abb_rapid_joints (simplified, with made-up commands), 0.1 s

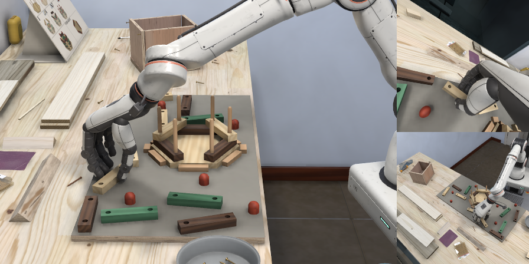R joints 3 28 90 -43 39 44, 769 -82 41, 0 0 -100, 84 -54 0, 30, tips 21 40 176, 30 92 178, 5 92 178, -18 92 173, -40 94 155. Torso joints 326. Base. Camera 829 1246 736, -18 -89 -42, -98 20 -1
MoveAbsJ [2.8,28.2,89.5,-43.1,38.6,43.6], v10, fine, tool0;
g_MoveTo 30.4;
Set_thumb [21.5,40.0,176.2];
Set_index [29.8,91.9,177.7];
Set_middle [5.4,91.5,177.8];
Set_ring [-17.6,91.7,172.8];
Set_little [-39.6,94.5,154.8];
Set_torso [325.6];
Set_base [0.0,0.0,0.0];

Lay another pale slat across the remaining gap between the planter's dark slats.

MoveAbsJ [2.8,28.7,89.9,-43.6,37.6,44.8], v50, fine, tool0;
g_MoveTo 20.7;
Set_thumb [21.4,45.9,176.8];
Set_index [29.8,88.2,177.8];
Set_middle [5.5,87.5,178.1];
Set_ring [-17.6,87.9,172.8];
Set_little [-39.0,90.7,154.8];
Set_base [0.0,-0.1,0.0];
